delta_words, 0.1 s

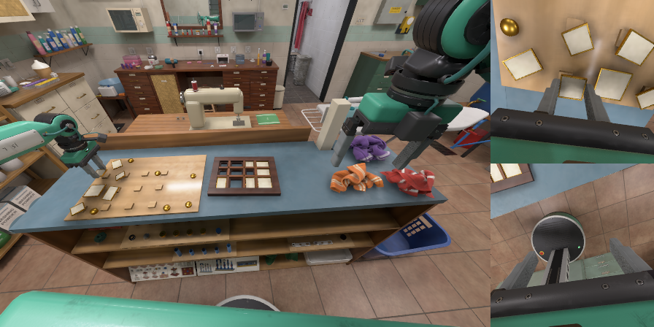R 239 214 233, 0 100 0, 100 0 -6, 110. L -586 473 453, 1 100 0, 9 0 -100, 38. Base. Camera 529, 0 69 72, 100 0 0

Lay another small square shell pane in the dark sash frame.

R right 0 L right 25 up 7 away 2 tipaway 0 close 4 B500500500
